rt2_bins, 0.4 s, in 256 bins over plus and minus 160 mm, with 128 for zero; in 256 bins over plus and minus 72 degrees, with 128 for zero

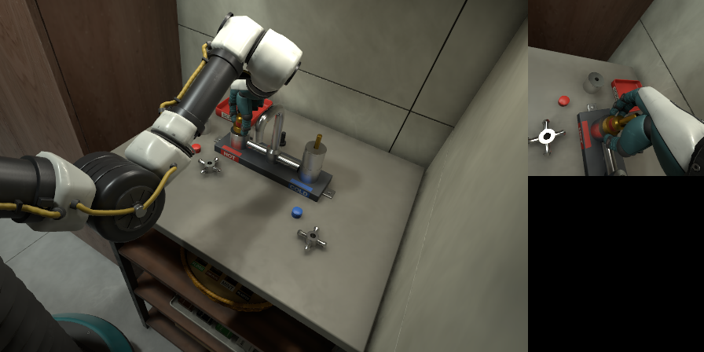R 603 -284 77, -1 0 -100, 72 69 -1, 33, tips 15 23 124, 24 71 125, 6 72 125, -9 42 56, -22 41 51. Base. Camera 73 -540 500, 68 23 -70, 43 -90 11

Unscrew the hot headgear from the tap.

0 127 129 128 128 128 52 162 128 127 128 128 128 128 129 128 128 127 127 133 128 127 132 128 128 128
